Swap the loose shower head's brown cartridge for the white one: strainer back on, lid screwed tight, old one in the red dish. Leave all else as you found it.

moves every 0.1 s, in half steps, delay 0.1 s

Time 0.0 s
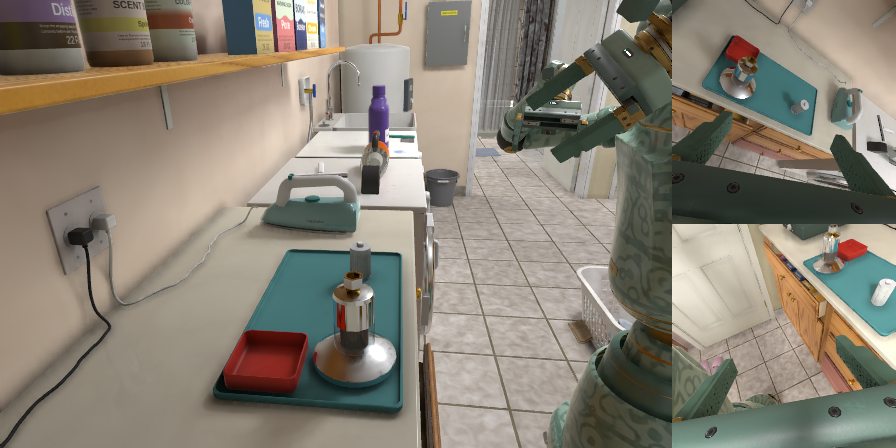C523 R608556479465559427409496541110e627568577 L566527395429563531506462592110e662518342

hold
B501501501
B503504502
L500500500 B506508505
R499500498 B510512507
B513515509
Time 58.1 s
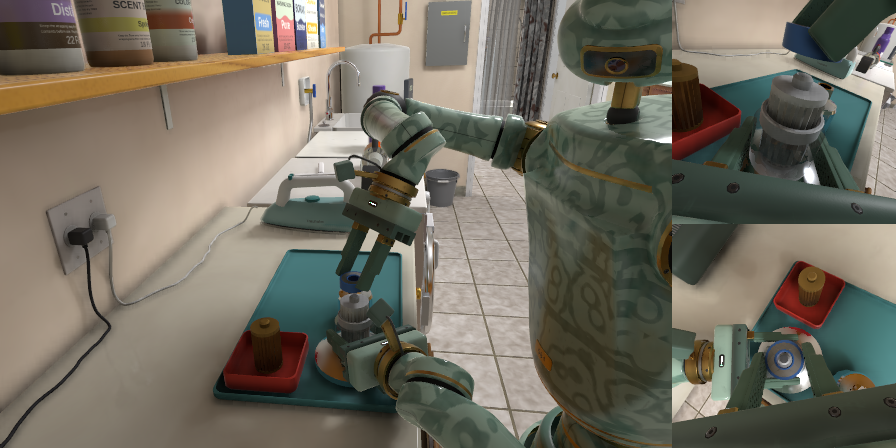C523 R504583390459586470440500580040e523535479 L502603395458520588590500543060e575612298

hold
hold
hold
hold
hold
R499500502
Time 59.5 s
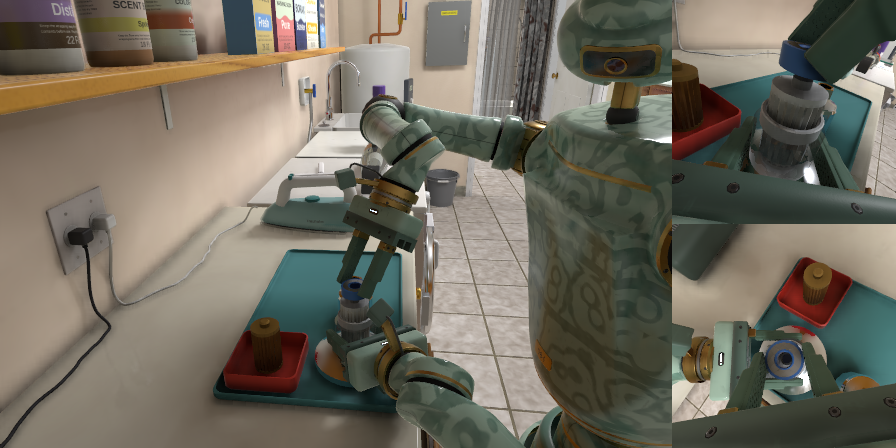C523 R504584390459586469440500580040e522536480 L502603395457520588590500543060e575612298

R502516501
R500514500
R500510500
hold
hold
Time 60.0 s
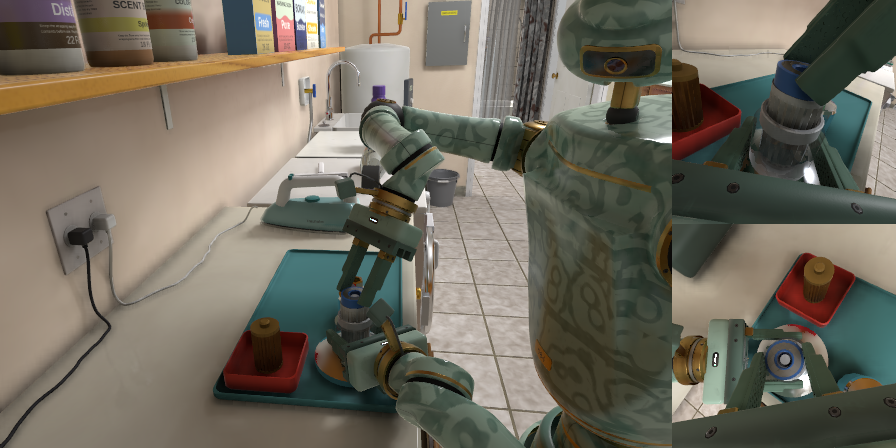C523 R504587390459586469440500580040e522538480 L502603395457520588590500543060e575612298

hold
R499504502500500500520
R499502502
R500500500
R502494501502496501500
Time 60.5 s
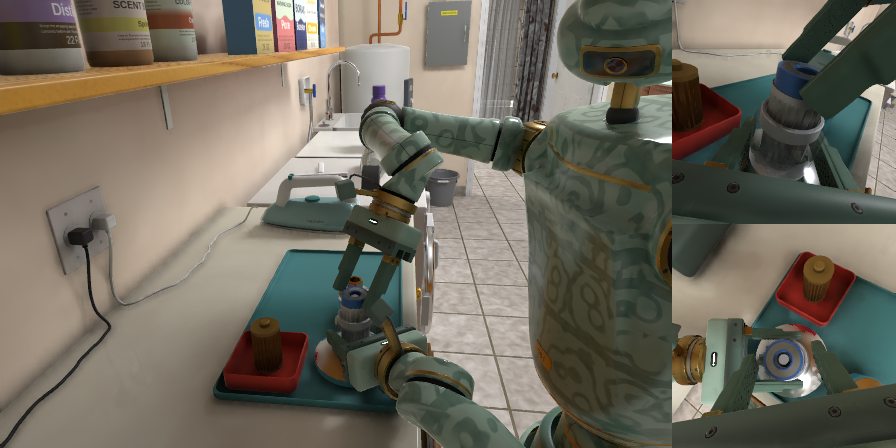C523 R504588390459586469440500580060e522538480 L502603395457520588590500543060e575612298

R502482501507484498500
R501470504514470496521
R501466519520452495500
R501472534526438495500
R501492554531430494500
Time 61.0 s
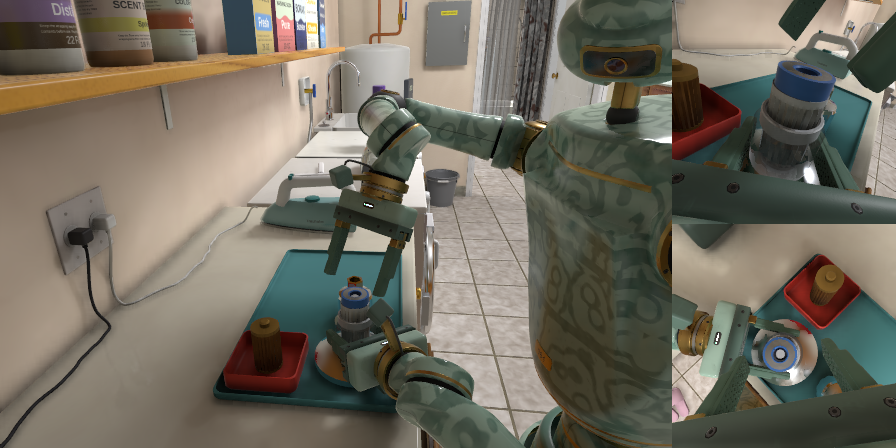C523 R504581394473592470416492553081e524532483 L502603395457520588590500543060e575612298

R503516570531428492500
R504528578531428492500
R504532580531428492500
R504538578531432492500
R503538570527438493500
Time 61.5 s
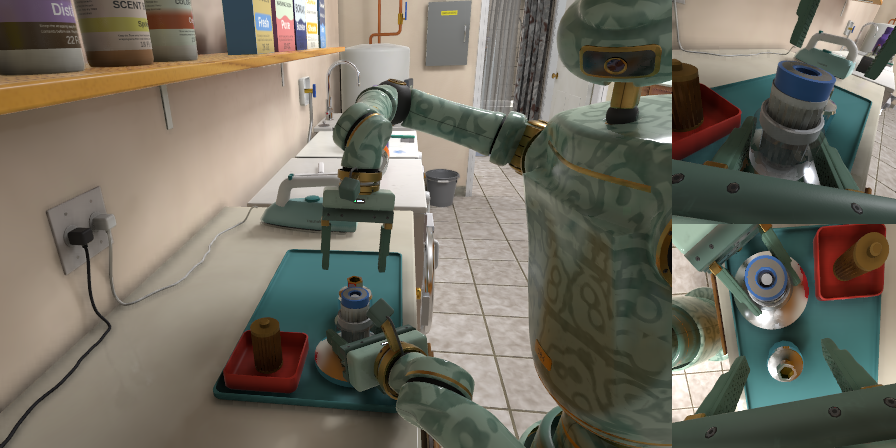C523 R505588415495599488401493486081e528529491 L502603395457520588590500543060e575612298

R501532546522450496500
R501520519516466496500
R501510504509482498500
hold
hold
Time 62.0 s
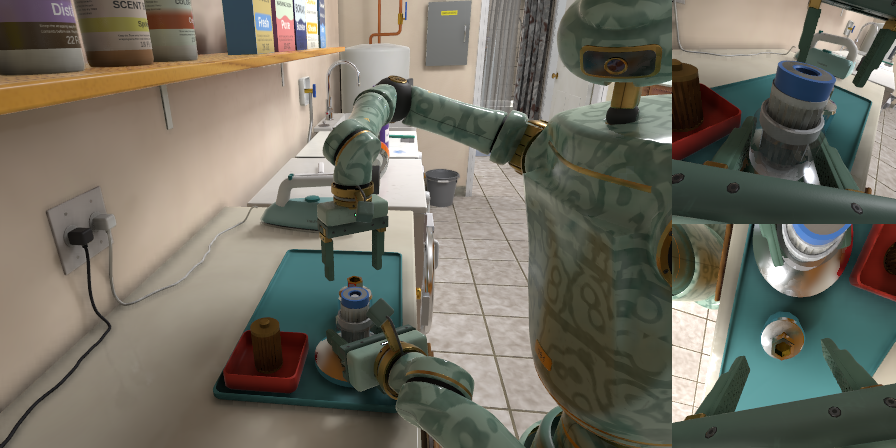C523 R505594421500600499409500458081e528528490 L502603395457520588590500543060e575612298

hold
R500478492
R501456482500500500460
R502444459500498500460
R500442435500500500460
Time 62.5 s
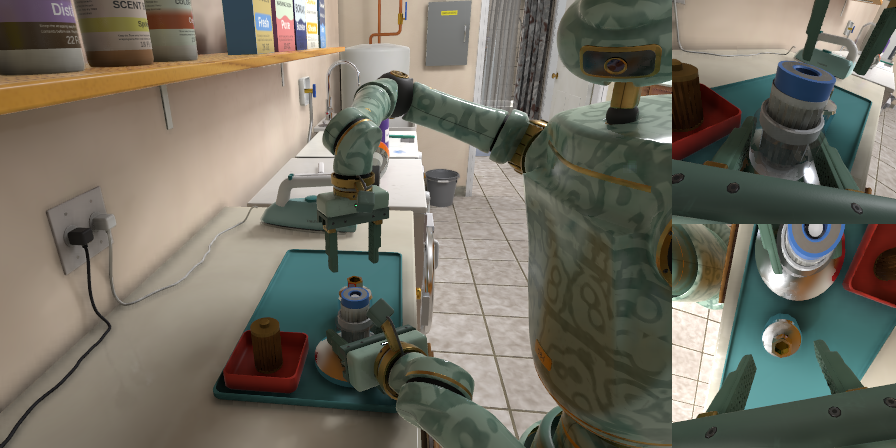C523 R505586417500600500409500458041e528523485 L502603395457520588590500543060e575612298

R500460415500500500476
R499484404
R500498408
R499506423
R501520454
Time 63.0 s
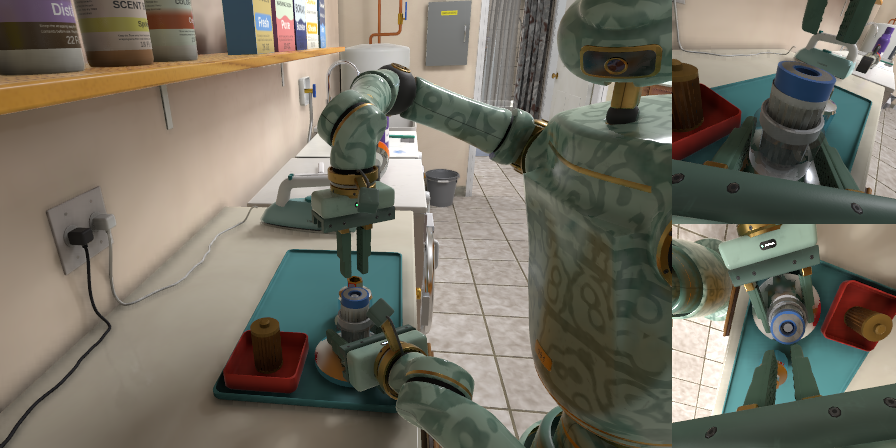C523 R505581393500600500409500458017e524521463 L502603395457520588590500543060e575612298

R501530484
R499526498
R500518500
R501514502
R499516502
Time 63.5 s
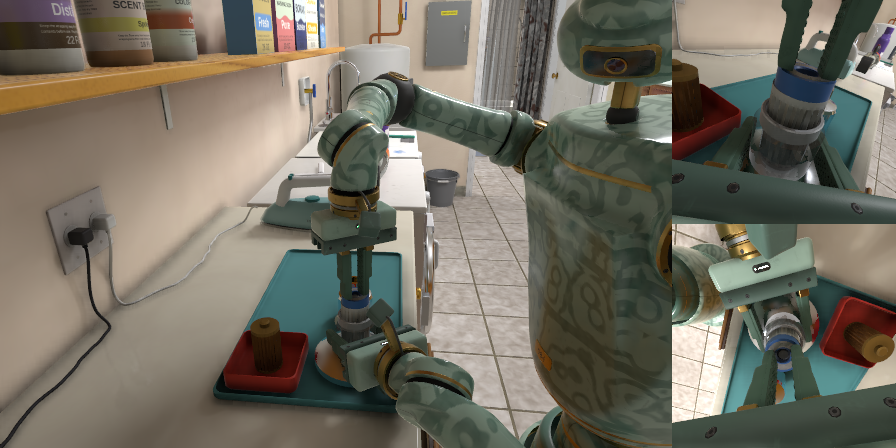C523 R505586391499600500409499458017e523524461 L502603395458520588590500543060e575612298

hold
R500514500
hold
hold
R499518502
R499520502
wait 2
R499506502
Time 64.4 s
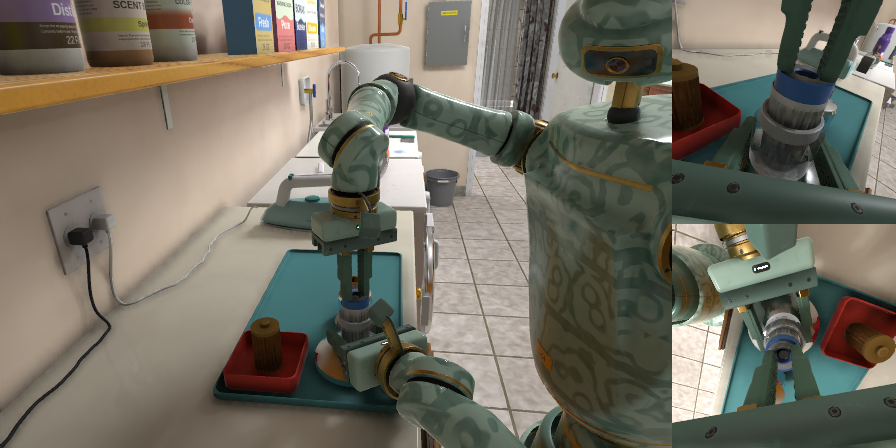C523 R505586391500600500409500458017e523524461 L502603395457520588590500544060e575612298

R499492502500500500540
R500470506500500500540
R501456517498500499540
R501474546498500499527
R500500579
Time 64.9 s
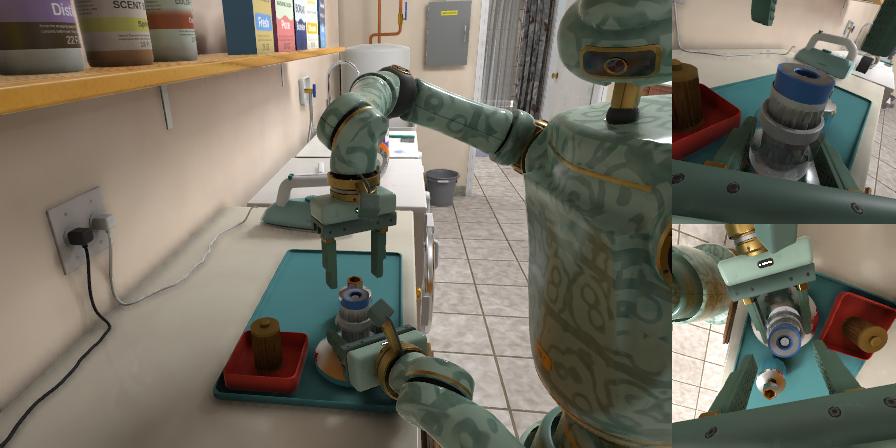C523 R505580396500600499409500458081e525521466 L502603395458520588590500543060e575612298

R500514594
R502520592502500501500
R502538580
R501552563
R500548542
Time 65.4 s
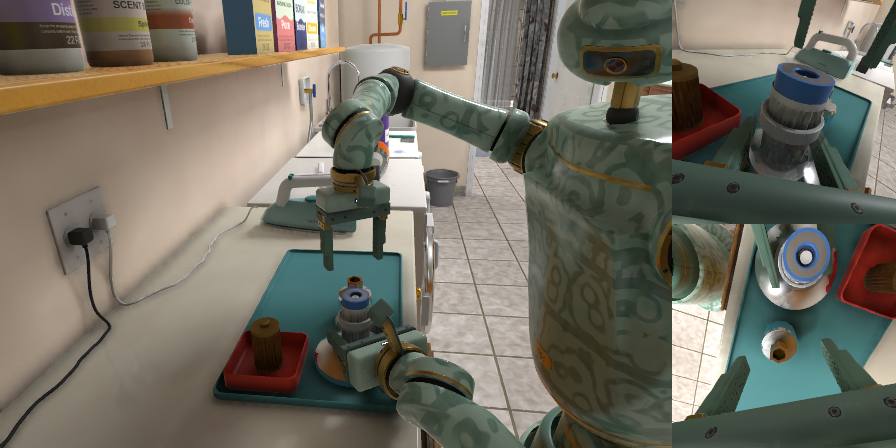C523 R505588418500600499409500458081e528525487 L502603395457520588590500543060e575612298

R502538523
R502518509
R501506502
hold
hold
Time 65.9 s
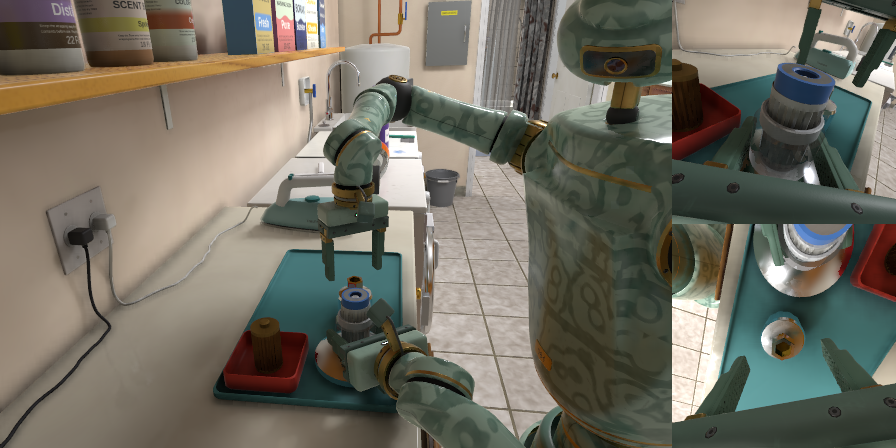C523 R506594421500600500409500458081e528527489 L502603395457520588590500543060e575612298

R502520501
R502542501
R499564502
R501574502
R502562501
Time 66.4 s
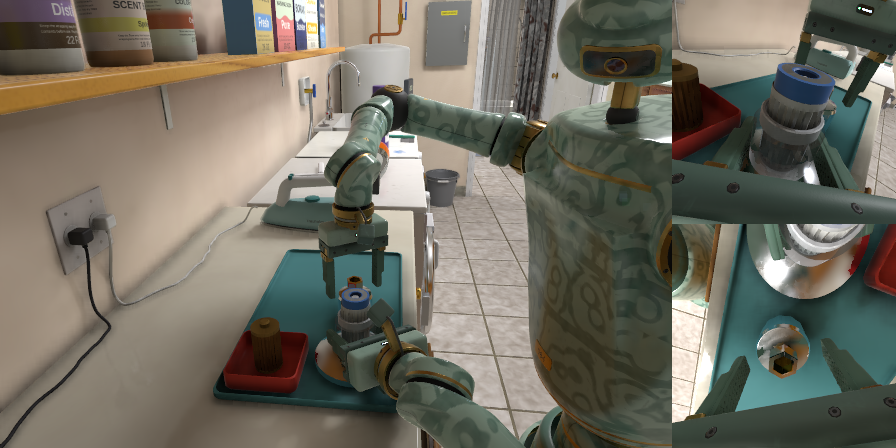C523 R506607421500600500409500458081e526535489 L502603395457520588590500543060e575612298

R500542500
R500522500
hold
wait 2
R502498499
R502498499500502500474
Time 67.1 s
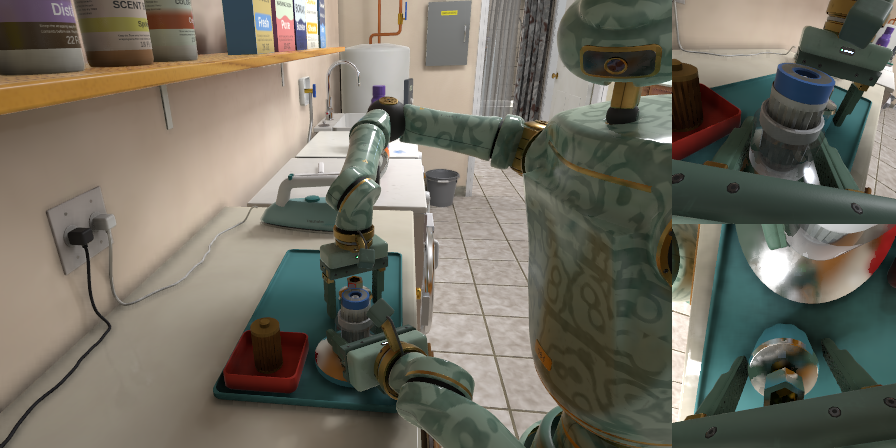C523 R506612421500600500409500458081e525538489 L502603395457520588590500543060e575612298

hold
R500500500500500500500
hold
R500496500500498500500
R502476501500486500500
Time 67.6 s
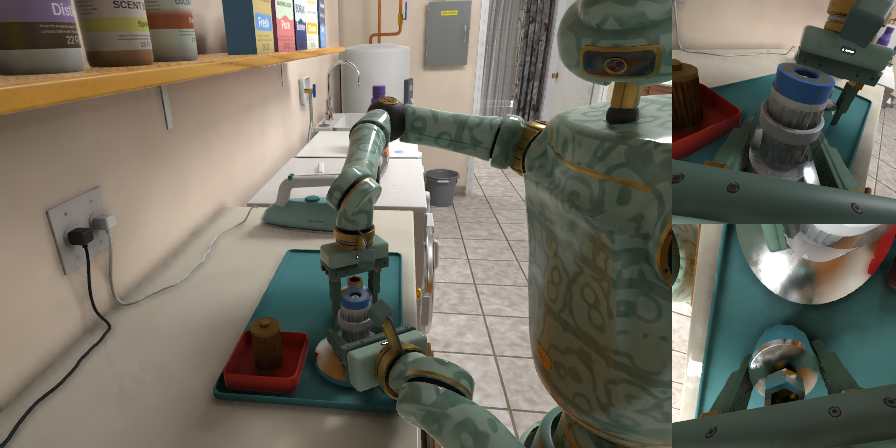C523 R506612421500600500409500458061e525538489 L502603395457520588590500543060e575612298

R502454501500470500490
R500432500500456500500
R501418498500446500500
R501412496500442500500
R500412492500440500500
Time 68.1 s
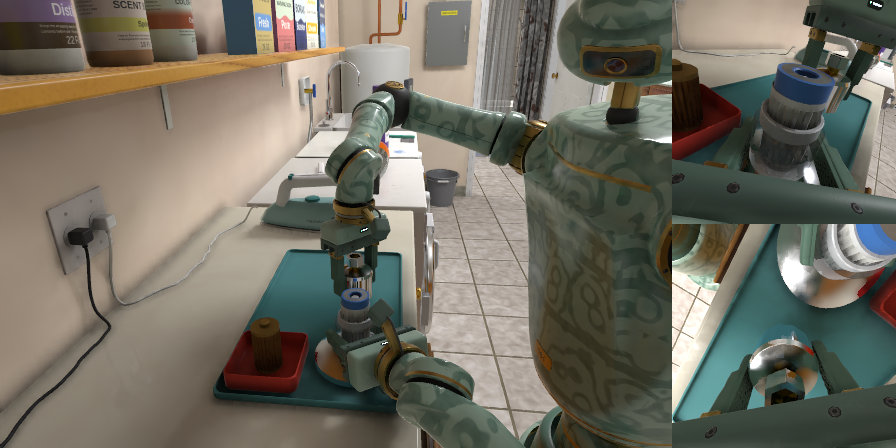C523 R506596421500600500431500428061e528526489 L502603395457520588590500543060e575612298

R501420469500434500500
R500430444502428501500
R498446422502428501500
R498460408499428502500
R498474408498426501500
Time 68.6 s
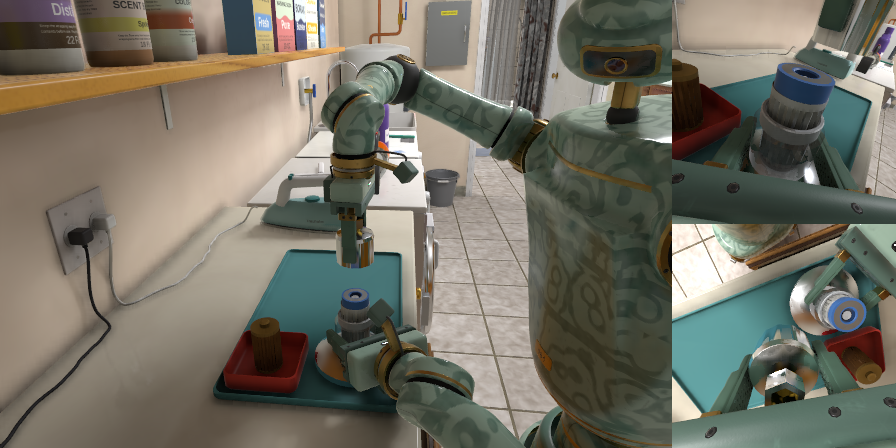C523 R506577407501600501489501401061e528515473 L502603395457520588590500543060e575612298

R499492416498424501500
R500530442499426502500
R498564470499430502500
R497566489500446500500
R501548498500464500500
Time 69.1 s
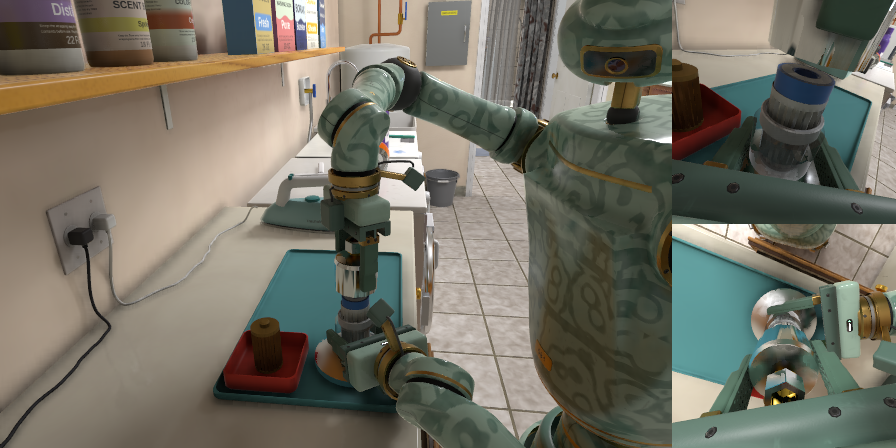C523 R505584391501600500555500416061e525521459 L502603395457520588590500543060e575612298

R502524501499482502500
R499506502
hold
hold
R500504500
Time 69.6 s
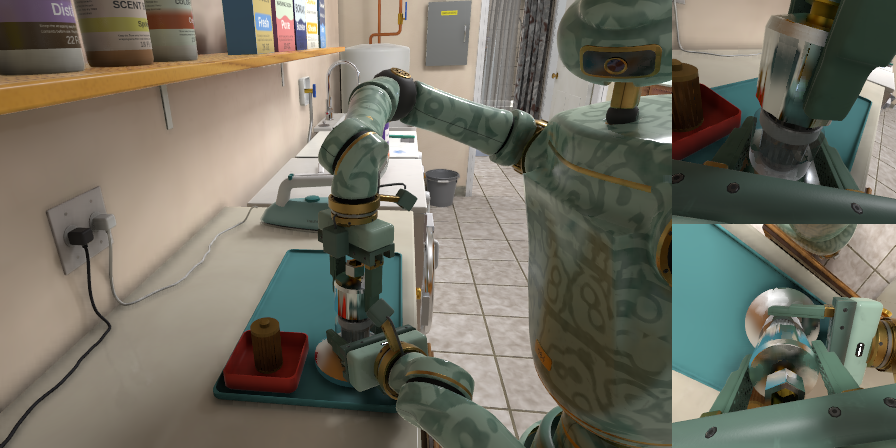C523 R505588390500600500565500424061e524522460 L502603395457520588590500543060e575612298

R500508500
R500510500
R500512500
R500512500
R500508500
